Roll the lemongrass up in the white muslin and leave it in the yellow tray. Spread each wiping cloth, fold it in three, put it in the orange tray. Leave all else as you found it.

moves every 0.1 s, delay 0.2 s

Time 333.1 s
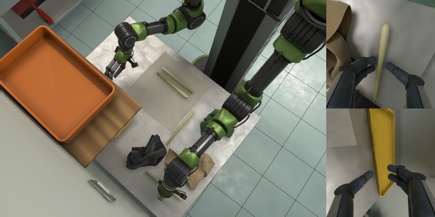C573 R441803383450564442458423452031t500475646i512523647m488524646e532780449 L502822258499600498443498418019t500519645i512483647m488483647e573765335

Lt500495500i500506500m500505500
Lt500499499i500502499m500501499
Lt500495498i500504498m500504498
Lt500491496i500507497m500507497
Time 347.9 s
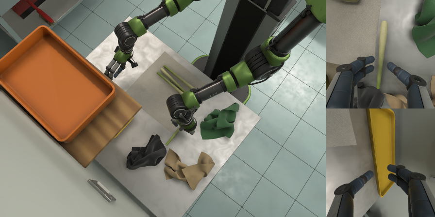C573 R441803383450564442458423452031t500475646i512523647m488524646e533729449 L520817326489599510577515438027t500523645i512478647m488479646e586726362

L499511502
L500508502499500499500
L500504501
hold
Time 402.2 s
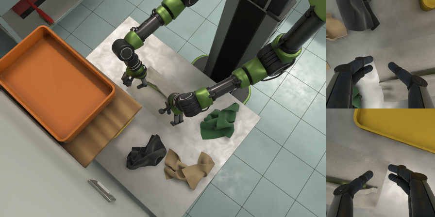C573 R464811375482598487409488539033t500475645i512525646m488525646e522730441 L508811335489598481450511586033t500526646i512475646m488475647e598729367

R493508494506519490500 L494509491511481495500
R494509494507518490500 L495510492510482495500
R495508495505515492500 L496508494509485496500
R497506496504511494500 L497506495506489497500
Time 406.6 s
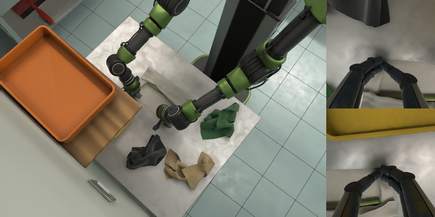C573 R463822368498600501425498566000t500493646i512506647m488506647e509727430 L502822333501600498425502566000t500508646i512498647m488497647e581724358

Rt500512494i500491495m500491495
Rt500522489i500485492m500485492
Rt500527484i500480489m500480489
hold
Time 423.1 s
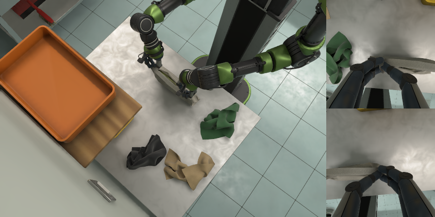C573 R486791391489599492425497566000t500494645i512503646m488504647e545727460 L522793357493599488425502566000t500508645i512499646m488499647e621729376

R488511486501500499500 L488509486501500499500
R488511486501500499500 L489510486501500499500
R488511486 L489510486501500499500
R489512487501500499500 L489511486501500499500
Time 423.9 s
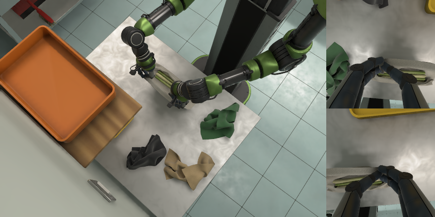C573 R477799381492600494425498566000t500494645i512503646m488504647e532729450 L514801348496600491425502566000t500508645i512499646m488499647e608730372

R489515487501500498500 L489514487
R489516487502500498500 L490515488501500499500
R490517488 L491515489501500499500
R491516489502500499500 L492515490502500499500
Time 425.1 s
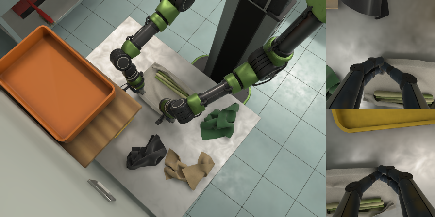C573 R467816369497600501425498566000t500494645i512503646m488504647e515728434 L504817337502600497425503566000t500508645i512499646m488499647e588727362

R498510497 L499510498
R499508499 L499507498
R499505499 L500505499
hold
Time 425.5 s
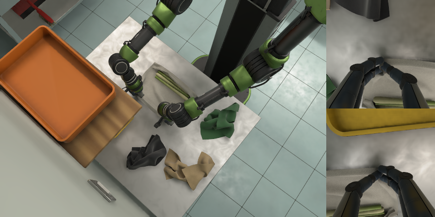C573 R466820368498600502425497566000t500494645i512503646m488504647e512728432 L503820335502600498425502566000t500508645i512499646m488499647e584725360

hold
hold
hold
hold
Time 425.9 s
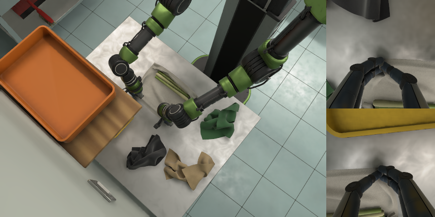C573 R466821368498600502425497566000t500494645i512503646m488504647e511727431 L503822335502600498425502566000t500508645i512499646m488499647e584725359

hold
R502499501
hold
hold
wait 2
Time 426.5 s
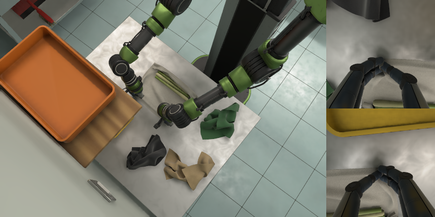C573 R466821368498600502425497566000t500494645i512503646m488504647e511728432 L503822335502600498425502566000t500508645i512499646m488499647e584725359

Lt500475485i500519489m500520489
Lt500483490i500510493m500511493
Lt500501497i500493498m500494498
Lt500513500i500484500m500484500
Lt500516501i500484500m500485500
Lt500514502i500484501m500484501
Lt500506501i500492501m500491501
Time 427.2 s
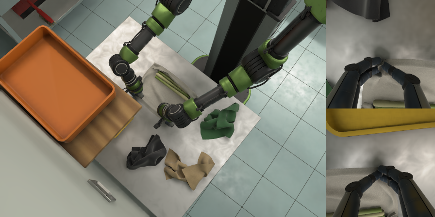C573 R466821368498600502425497566000t500494645i512503646m488504647e511728432 L503822335502600498425502566013t500517645i512487646m488487646e584725359

Lt500501501m500496501
Lt500499500
hold
hold
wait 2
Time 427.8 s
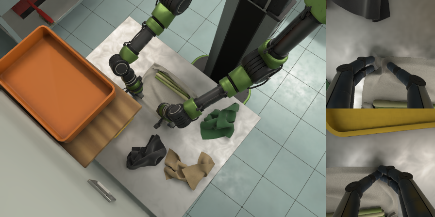C573 R466821368498600502425497566000t500494645i512503646m488504647e511728432 L503822335502600498425502566026t500522645i512479647m488479647e584725359

hold
L501495501
L501489501
L502482502
L502478503500501500500
L504480504500507500500
L504484505500514500500
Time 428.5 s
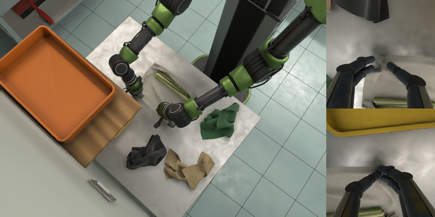C573 R466821368498600502425497566000t500494645i512503646m488504647e511728432 L503818335502600498425502566026t500522645i512479647m488479647e587726361

L506490507500519500500
L507492510500522501500
L509493512500523501500
L510494514500522501500
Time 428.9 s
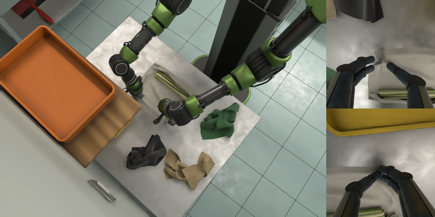C573 R466821368498600502425497566000t500494645i512503646m488504647e511728431 L504813337501600498437502577026t500522645i512479647m488479647e588727362

L510495515500522500500
L510496516500522500500
L510497517500523500500
L511497517500523500500
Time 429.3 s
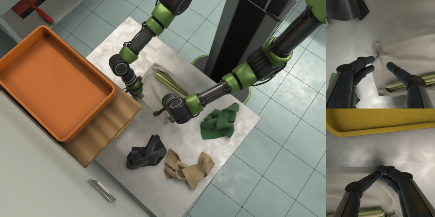C573 R466821368498600502425497566000t500494645i512503646m488504647e511728432 L507811342499600497460502591026t500522645i512479647m488479647e589727363

L511498516500522500500
L510499516500522500500
L509500516501522500500
L508500515502522499500
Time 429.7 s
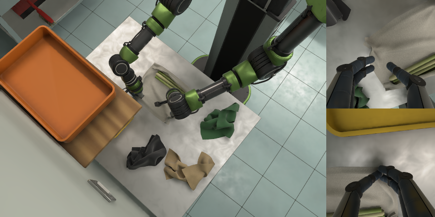C573 R466821368498600502425497566000t500494645i512503646m488504647e511728431 L511810347498600497486502599026t500522645i512479647m488479647e590727364

L508502515503522499500
L508503515503522498500
L508505515503522498500
L508505516503522498500
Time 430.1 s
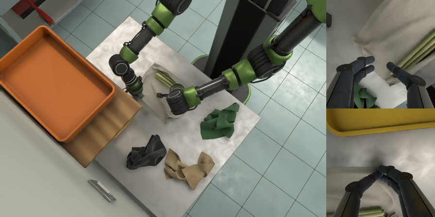C573 R466821368498600502425497566000t500494645i512503646m488504647e511728431 L514810353498600500513500599026t500522645i512479647m488479647e589727365

L508506516503522498500
L508508516502522498500
L507509517502522499500
L507509516503521499500
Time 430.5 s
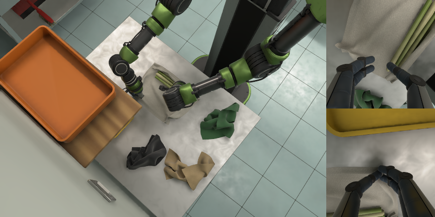C573 R466821368498600502425497566000t500494645i512503646m488504647e511728431 L516813358501600503538496592026t500522645i512479647m488479647e585726365

L506508514502518499500
L505506510502513499500
hold
hold
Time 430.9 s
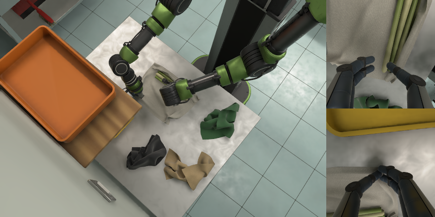C573 R466821368498600502425497566000t500494645i512503646m488504647e511728431 L518816363504600505559494580026t500522645i512479647m488479647e582725366

L501500501500501500500
hold
hold
hold
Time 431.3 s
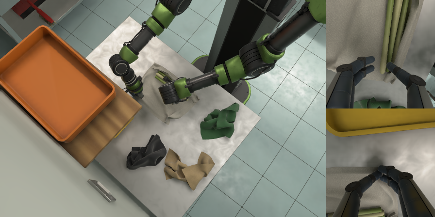C573 R466821368498600502425497566000t500494645i512503646m488504647e511728431 L519817364504600506562493578026t500522645i512479647m488479647e581725366

L500501500
L500503500
L499506500
L499507500
L499507499
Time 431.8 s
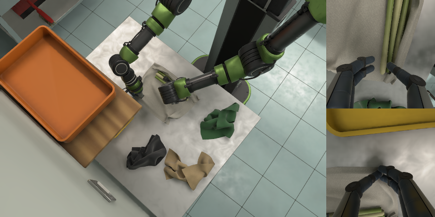C573 R466821368498600502425497566000t500494645i512503646m488504647e511728431 L518817364504600506563493578026t500522645i512479647m488479647e580725365

L499505499
L498504498
L498503497
L498503497
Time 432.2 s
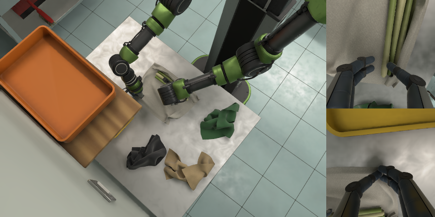C573 R466821368498600502425497566000t500494645i512503646m488504647e511727431 L518820364504600506563493578025t500522645i512479647m488479647e578724365

L498503497
L498503496
L498503496
L498503496t500500501
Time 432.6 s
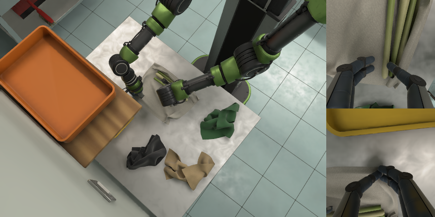C573 R466821368498600502425497566000t500494645i512503646m488504647e511727431 L517820363505600506563492578026t500522645i512479647m488479647e576723364

L499503497
hold
Lt500499501
hold
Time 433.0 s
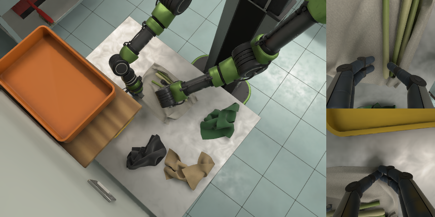C573 R466821368498600502425497566000t500494645i512503646m488504647e511727431 L516820362505600506563492578027t500523645i512479647m488479647e574722363

R501499500 Lt500499500
hold
Lt500500499
hold
